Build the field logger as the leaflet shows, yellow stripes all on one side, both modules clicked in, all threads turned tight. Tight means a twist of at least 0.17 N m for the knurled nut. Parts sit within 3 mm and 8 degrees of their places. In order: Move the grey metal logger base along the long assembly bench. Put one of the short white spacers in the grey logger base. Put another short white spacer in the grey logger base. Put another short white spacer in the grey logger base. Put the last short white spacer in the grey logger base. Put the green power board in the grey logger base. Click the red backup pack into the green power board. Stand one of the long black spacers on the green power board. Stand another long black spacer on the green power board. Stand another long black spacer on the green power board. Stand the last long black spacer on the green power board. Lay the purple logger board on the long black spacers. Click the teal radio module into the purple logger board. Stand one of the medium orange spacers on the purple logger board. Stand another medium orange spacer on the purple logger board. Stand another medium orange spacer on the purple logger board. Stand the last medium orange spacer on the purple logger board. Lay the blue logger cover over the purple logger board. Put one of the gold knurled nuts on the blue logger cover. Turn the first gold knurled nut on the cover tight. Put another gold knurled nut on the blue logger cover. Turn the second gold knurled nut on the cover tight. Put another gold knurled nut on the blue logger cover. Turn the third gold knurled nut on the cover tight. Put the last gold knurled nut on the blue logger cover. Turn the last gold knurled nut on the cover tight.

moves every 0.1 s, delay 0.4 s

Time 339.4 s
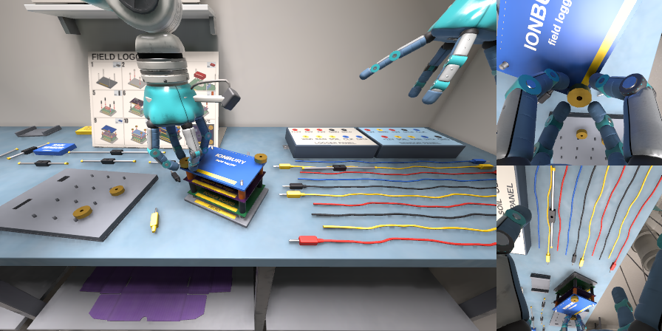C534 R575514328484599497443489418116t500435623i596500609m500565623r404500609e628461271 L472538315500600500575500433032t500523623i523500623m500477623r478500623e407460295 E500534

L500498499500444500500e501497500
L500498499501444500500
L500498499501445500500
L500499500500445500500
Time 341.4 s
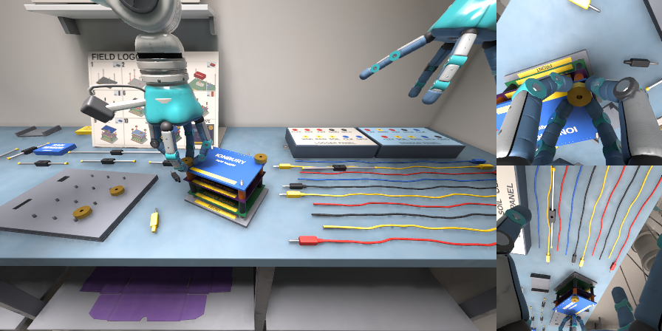C534 R575514328484599497443489418116t500435623i596500609m500565623r404500609e628461271 L472538315500600500400500500022t500518624i518500624m500482624r482500624e409456295 E500534

L500498499500554500500m500518490e500500500
L500498499500555500500
L500498499500555500500
L500498499500556500500
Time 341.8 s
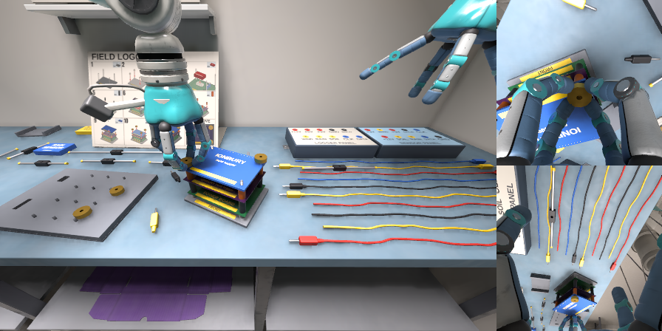C534 R575514328484599497443489418116t500435623i596500609m500565623r404500609e628461271 L472538315500600500401500515019t500516623i516500623m500484623r484500623e408456295 E500534

L500498499500556500500
L500498499500555500500
L500498499500555500500
L500498499500555500500e500500500
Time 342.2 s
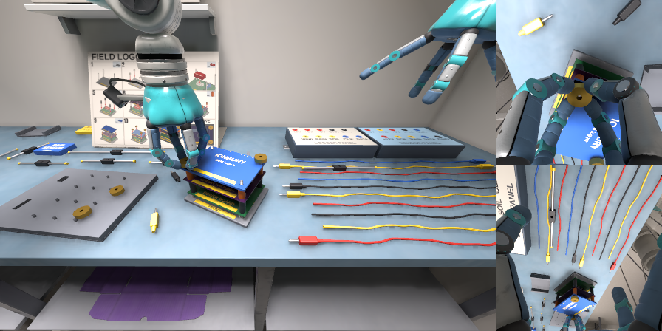C534 R575514328484599497443489418116t500435623i596500609m500565623r404500609e628461271 L472538315500600500444500583018t500516623i516500623m500484622r484500622e408457295 E500534

L501498499500555500500
L501498499500556500500
L500498499499556500500
L501498499499555500500
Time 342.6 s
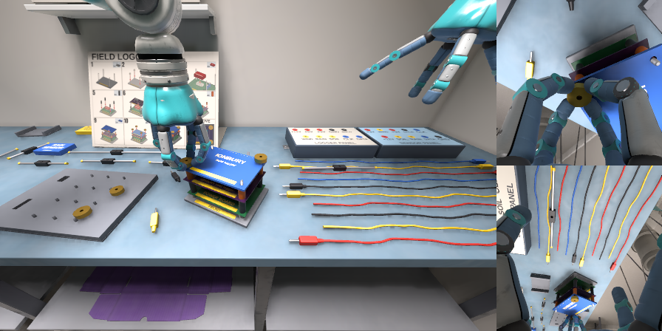C534 R575514328484599497443489418116t500435623i596500609m500565623r404500609e628461271 L472538315500600500524500597018t500516623i516500623m500484622r484500622e408459295 E500534

L501498499500555500500
L501498499500556499500e500500500
L501498499500556500500
L501498499500555500500
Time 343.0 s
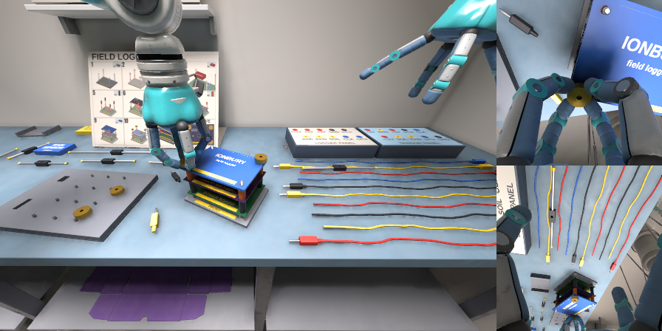C534 R575514328484599497443489418116t500435623i596500609m500565623r404500609e628461271 L472538315500600500589500546018t500516623i516500623m500484622r484500622e407459295 E500534

L501498499499555500500
L501498499499555500500
L501498499500556500500
L501498499500556500500
